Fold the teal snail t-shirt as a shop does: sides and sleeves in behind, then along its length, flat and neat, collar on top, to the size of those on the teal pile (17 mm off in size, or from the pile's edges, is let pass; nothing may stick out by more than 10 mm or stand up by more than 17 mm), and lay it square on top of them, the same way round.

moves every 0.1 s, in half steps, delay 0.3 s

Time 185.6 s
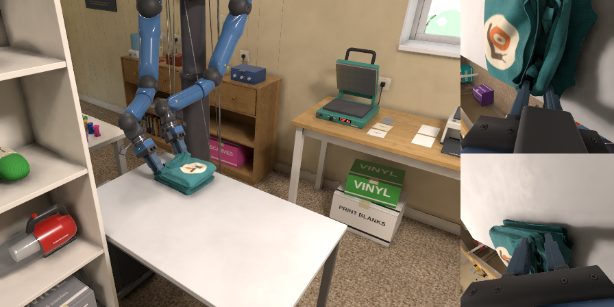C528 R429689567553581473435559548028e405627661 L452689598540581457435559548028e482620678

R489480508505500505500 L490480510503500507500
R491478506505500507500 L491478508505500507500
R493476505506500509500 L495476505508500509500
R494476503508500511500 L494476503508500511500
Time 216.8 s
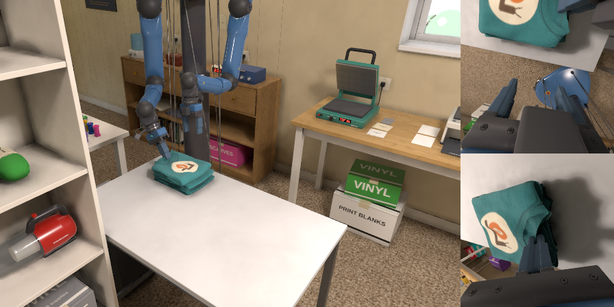C528 R435688590542585468432553551003e408633688 L461669619506599484421514559070e502630692

hold
hold
hold
R500502502
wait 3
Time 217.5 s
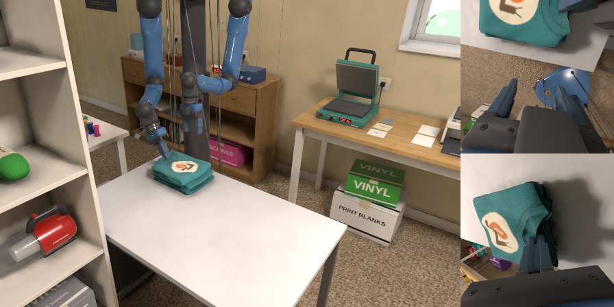C528 R435688590542585468432553551003e408633689 L461669619506599484421514559070e502630692

R496500501499500496500
R494500501497500494500
R493502503495500495500
R493504503495500495500
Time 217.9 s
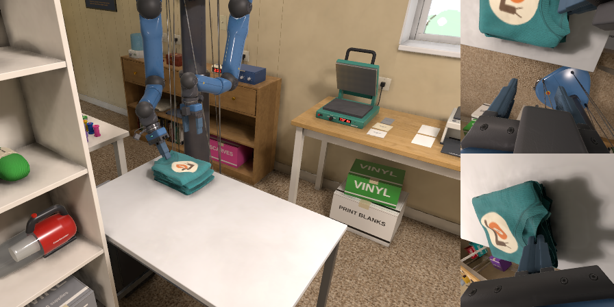C528 R435688590543585468432553550003e408633689 L461669619506599484421514559070e502630692

R493506503497500496500
R496506501497500496500
R498508500
R498508500
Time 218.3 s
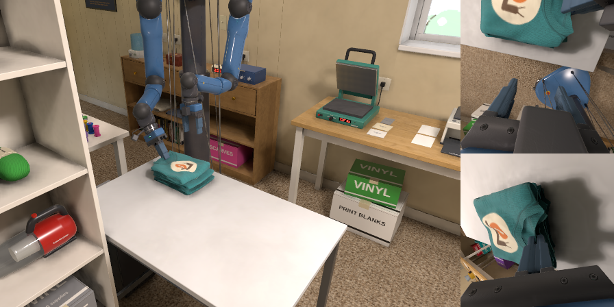C528 R433689591546582466434558549003e408633690 L461669619506599484421514559070e502630692

hold
hold
hold
hold
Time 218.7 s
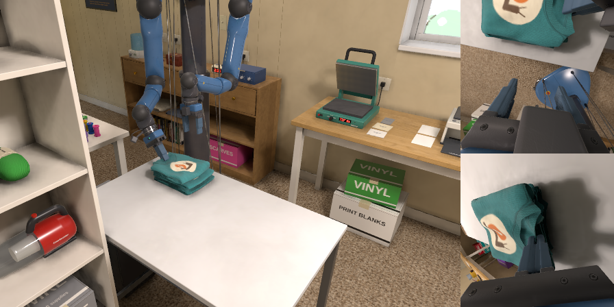C528 R433690591547581465435559548003e408633691 L461669619506599484421514559070e502630692

hold
hold
R500498500
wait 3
R498498502500500500521
R494498503
R495498505
R495498505
R494498503
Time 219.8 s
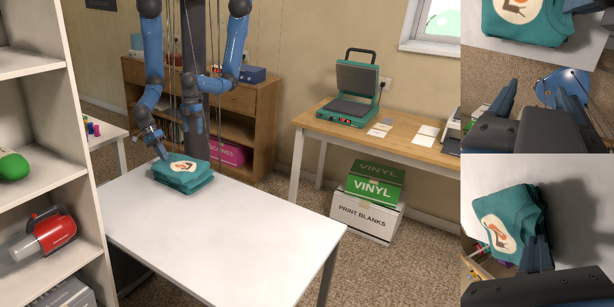C528 R433690591547581465435559548003e408633691 L461669619506599484421514559070e502630692

R496496503500500500512
R493488505502500502500
R486480511503500504500
R485476509503500506500
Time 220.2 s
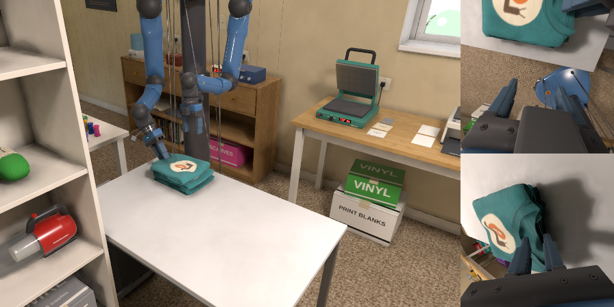C528 R431690592547581465435559548024e408633692 L461669619506599484421514559070e502630692

R486476503505500507500 L498500500502500500523
R486474492508498509500 L493500497
R485474485510498510520 L486502492498500498500
R481474477514498510500 L479504488
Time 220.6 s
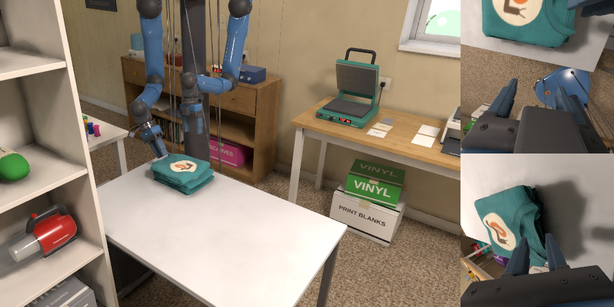C528 R429686593545583466434556549030e408633693 L461669619506599484421514559070e502630692

R476474472514498512540 L475504486498500498500
R474476468514498512500 L475504484
R476478470514498512540 L473504485499500496500
R480480471514498512500 L470504483497500496500
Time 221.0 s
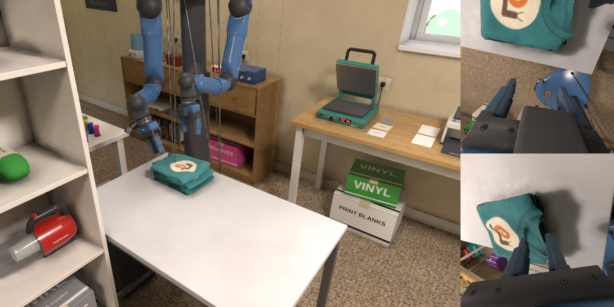C528 R425680590539588473429547552035e408633686 L458669618507598484421515559082e500629690

R484482470514498512514 L471504485497500496500
R488484470512498512500 L475504484
R490486469510498510500 L477504486498500498500
R492488471510500510500 L479504488
